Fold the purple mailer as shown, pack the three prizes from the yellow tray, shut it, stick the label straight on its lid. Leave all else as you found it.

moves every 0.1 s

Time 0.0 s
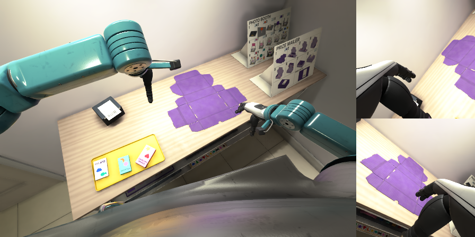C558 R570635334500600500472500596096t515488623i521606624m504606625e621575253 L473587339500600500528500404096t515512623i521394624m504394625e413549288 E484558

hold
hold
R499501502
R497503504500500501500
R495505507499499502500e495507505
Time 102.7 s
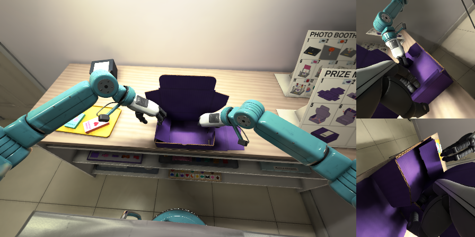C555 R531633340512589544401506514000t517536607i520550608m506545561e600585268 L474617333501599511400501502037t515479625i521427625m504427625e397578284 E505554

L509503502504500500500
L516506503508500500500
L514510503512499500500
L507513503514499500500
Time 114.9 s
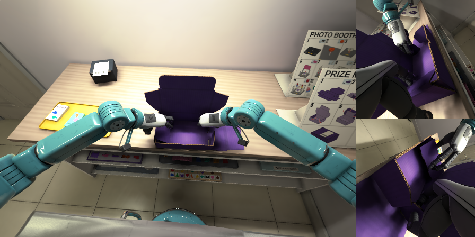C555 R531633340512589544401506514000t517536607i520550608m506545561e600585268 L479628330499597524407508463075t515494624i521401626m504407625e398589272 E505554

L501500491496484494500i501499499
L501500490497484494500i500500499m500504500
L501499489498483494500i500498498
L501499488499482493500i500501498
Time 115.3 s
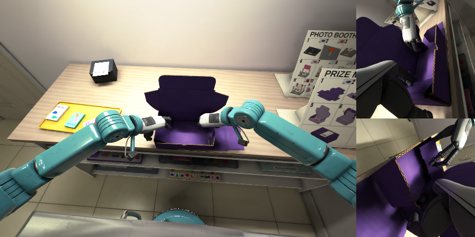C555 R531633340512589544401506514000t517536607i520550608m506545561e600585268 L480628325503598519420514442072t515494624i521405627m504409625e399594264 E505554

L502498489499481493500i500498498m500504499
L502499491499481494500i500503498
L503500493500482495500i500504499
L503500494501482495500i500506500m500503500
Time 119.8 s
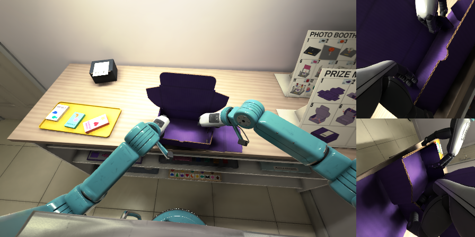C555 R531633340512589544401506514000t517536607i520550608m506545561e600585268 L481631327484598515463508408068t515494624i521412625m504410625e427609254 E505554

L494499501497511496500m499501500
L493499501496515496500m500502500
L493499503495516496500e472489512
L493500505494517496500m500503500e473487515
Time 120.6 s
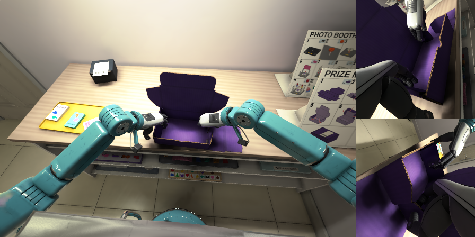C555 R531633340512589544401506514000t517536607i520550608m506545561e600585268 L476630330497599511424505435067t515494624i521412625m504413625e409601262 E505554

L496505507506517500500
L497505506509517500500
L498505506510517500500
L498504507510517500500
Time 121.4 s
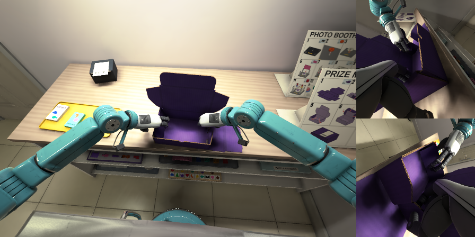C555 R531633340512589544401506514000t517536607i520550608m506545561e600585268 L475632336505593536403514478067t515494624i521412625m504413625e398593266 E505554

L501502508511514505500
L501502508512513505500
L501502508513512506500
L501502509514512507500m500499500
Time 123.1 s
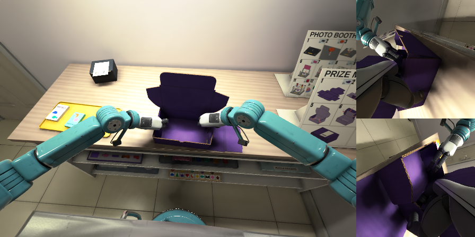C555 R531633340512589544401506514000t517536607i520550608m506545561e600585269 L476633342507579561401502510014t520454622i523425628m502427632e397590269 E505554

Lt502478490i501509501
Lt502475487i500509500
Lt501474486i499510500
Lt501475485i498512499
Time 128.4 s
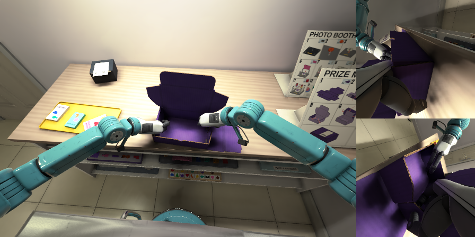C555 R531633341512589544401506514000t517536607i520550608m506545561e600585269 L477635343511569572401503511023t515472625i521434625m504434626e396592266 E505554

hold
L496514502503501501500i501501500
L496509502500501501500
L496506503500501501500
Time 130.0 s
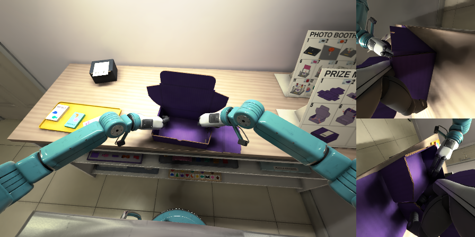C555 R531633340512589544401506514000t517536607i520550608m506545561e600585269 L477634347512566575401503513022t515472625i521435625m504435625e397591268 E505554

Li500501501
L498507499
Li500501500
hold
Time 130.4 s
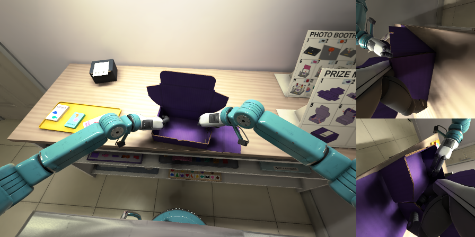C555 R531633340512589544401506514000t517536607i520550608m506545561e600585269 L477634347511565575401502512022t515472625i521435626m504434625e397592268 E505554

L498508499503501500500
L498510499504501499500
L498512499
L498514500504501500500
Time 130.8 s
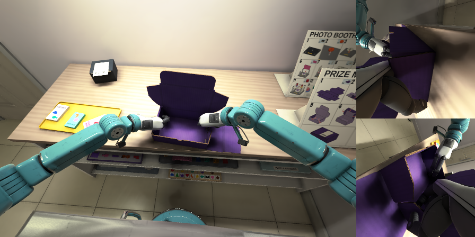C555 R531633340512589544401506514000t517536607i520550608m506545561e600585269 L478634348512564576401504512022t515472625i521435626m504435625e397592268 E505554

L498515500505501501500
L497516499505501501500
L497517499
Lm499500500
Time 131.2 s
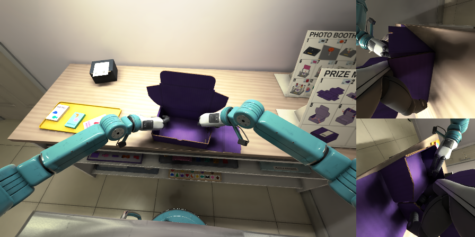C555 R531633340512589544401506514000t517536607i520550608m506545561e600585269 L478634348512563577401504513022t515472625i521435626m504435625e397592268 E505554

Li500501499
hold
Lt500496500i500501500m500503500
L497514500t500494499i500499500m501505500
L497513500t500494499m501500500
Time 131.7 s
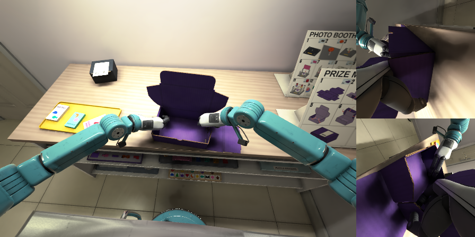C555 R531633340512589544401506514000t517536607i520550608m506545561e600585269 L478634348512564576401503512019t515469625i521435625m504436626e397592268 E505554

L497512500t500495500i500499500
hold
Lt500497500i500499500
L497512499505501500500t500495500
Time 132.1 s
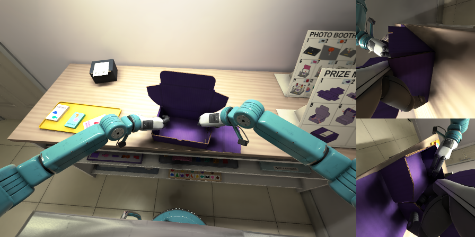C555 R531633340512589544401506514000t517536607i520550608m506545561e600585269 L478634348512563577401503512015t515463624i521434625m504435626e397592267 E505554

hold
Lt500496500
Lt501494497i500504499m500503499
Lt502480491i499513496m500508497
Lt504468482i499521492m500513495
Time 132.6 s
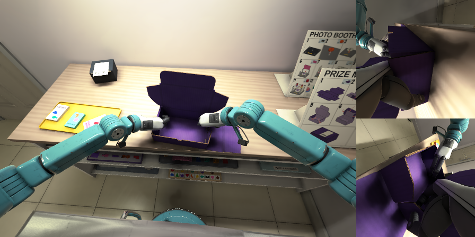C555 R531633340512589544401506514000t517536607i520550608m506545561e600585269 L478634348511563577401503512009t515460624i521436624m504435625e397592267 E505554

Lt505465480i499522491m500513494
hold
hold
L498514499
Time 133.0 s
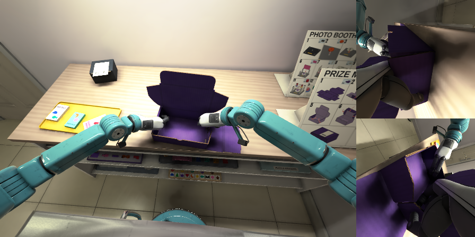C555 R531633340512589544401506514000t517536607i520550608m506545561e600585269 L477634348510563577401503511004t515458623i521440623m504438624e398593267 E505554

L497516499t504472486i500514495m500508497
L497517499506502499500t503479490i500509497m500506498
L497519499t503483493i500507498m500504499
L497521499506503500500t502485494i499505498
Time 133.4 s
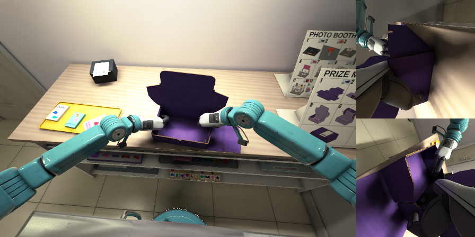C555 R531633341512589544401506514000t517536607i520550608m506545561e600585269 L477634348510563577401504510005t515458623i521440624m504438625e398593266 E505554

L496522500t502487495i499504499m501503499
Lt502489496i500503499
L496522500t502490496i500502499m500502499
hold
Lt501491497i500502500
Lt501493498i500501500m500502500
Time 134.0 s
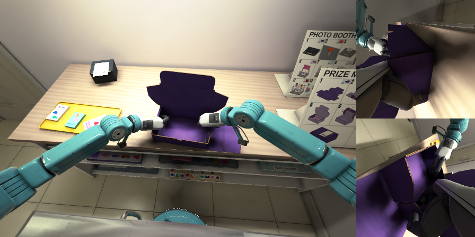C555 R531633341512589544401506514000t517536607i520550608m506545561e600585269 L477634348510563577401504510006t515459623i521439624m504437625e398593267 E505554

Lt500498499i500501500m500501500
Lt500501500i500500499m500499500
L496522500i500499500
Lt500501500i500498500m500498500
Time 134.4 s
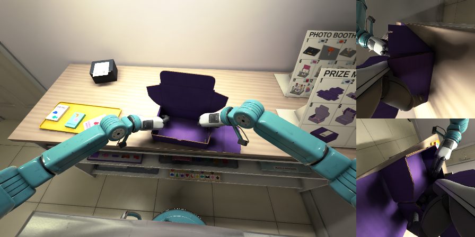C555 R531633341512589544401506514000t517536607i520550608m506545561e600585269 L477634348511563577401504511009t514461624i521438624m504436625e398593267 E505554

Lt501501500i500498500m500498500
hold
Li500501500m500501500
Li500502500m500502500
Li500503500m500503500
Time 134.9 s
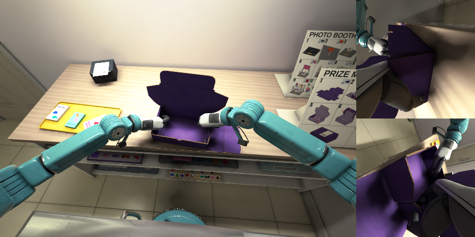C555 R531633340512589544401506514000t517536607i520550608m506545561e600585269 L477634348511563577401504511011t515462624i521437624m504436625e398592268 E505554

Li500504500
hold
Li500503500
L496520499506502501500i500503499
L496518500504501501500i500504499
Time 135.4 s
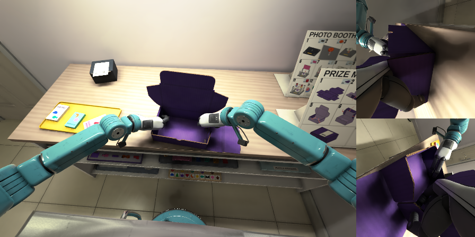C555 R531633340512589544401506514000t517536607i520550608m506545561e600585269 L477634348512563577401504512009t515462624i521439624m504437625e397592268 E505554

L497514500501500501500t500500499
L498509501498500502500m501501499
L499502502496499501500i500504498
L500497503495499501500i499505498
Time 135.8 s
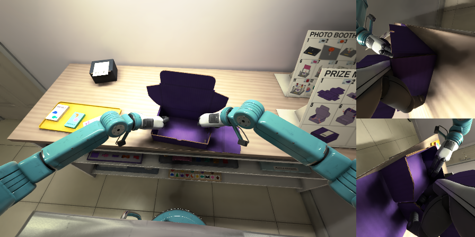C555 R531633340512589544401506514000t517536607i520550608m506545561e600585269 L477635347510569572401503511009t515462623i521440624m504437625e398591269 E505554

L500496503496499501500e503501502
L500498502
Li500505498
Lm499500500
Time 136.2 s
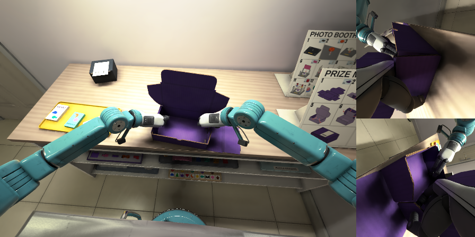C555 R531633340511589544401506514000t517536607i520550608m506545561e600585268 L478633348508573568400502509009t515462623i521440624m505438624e399592270 E505554

Lt500501500i500504498m499499500
L499502501t500513501i500495500m499491501
Lt500515501i500490501m500490501
L500502501t500513501i500488501
Li500490501
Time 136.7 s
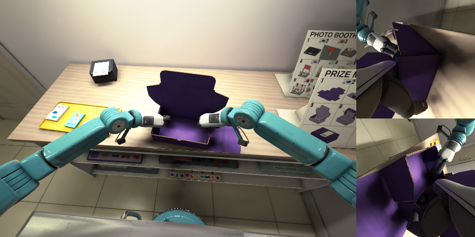C555 R531633340512589544401506514000t517536607i520550608m506545561e600585268 L477634348508572569400502509031t515475624i521431624m504428625e399592270 E505554

L500503501i500493501
hold
L499502501t500501500i500500501
L498501501i500503500m500501500
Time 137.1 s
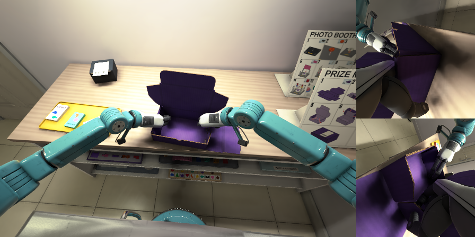C555 R531633340512589544401506514000t517536607i520550608m506545561e600585268 L477634348508572569400502509038t515478624i521424625m504427625e399592270 E505554

L497501501
L497501502
Li500502500
L499501501i500502500m500502500
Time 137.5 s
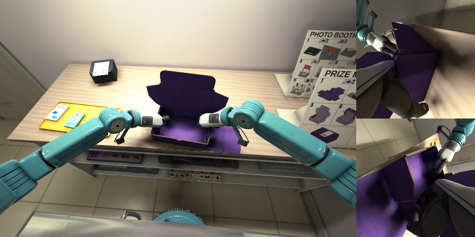C555 R531633340512589544401506514000t517536607i520550608m506545561e600585268 L476634348508572568400502509037t515478624i521426625m504427626e398591270 E505554

L499501501i500502500
hold
Li500502499m500502499
hold
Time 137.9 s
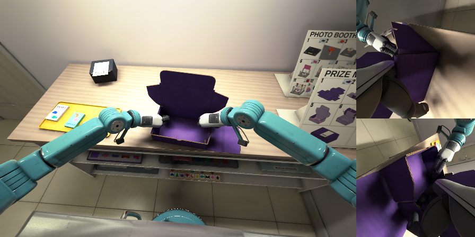C555 R531633340512589544401506514000t517536607i520550608m506545561e600585268 L476634348508572568400502509036t515478624i521427625m504427626e398591270 E505554

L500502501504504498500i500502500
L500502502508508497500
L499502503509507497500
L497504502507504498500
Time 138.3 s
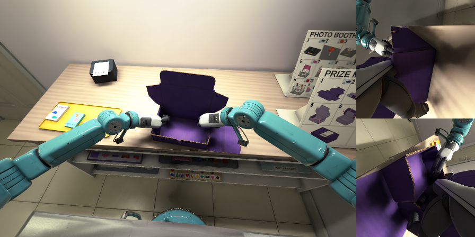C555 R531633340512589544401506514000t517536607i520550608m506545561e600585269 L477633349516566574402505517035t515478624i521428626m504429625e396589270 E505554

L497507501505502499500m500499500
L497509500
L496512500503502500500
L496515500
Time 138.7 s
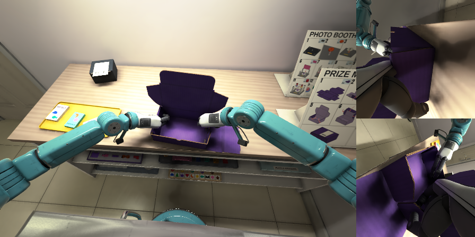C555 R531633340511589544401506514000t517536607i520550608m506545561e600585269 L477633349517563576402505518036t515478624i521428626m504428625e395589270 E505554

hold
Li500502499
hold
hold
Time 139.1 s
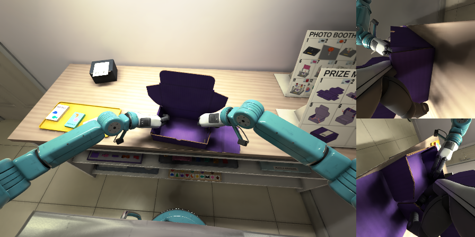C555 R531633340511589544401506514000t517536607i520550608m506545561e599585269 L476633350516564575402505516036t515478624i521427625m504428625e395589270 E505554

Lt500499500i500501500m500501500
Lt500496500i500499500m500504500
hold
Lt500496500m500499500
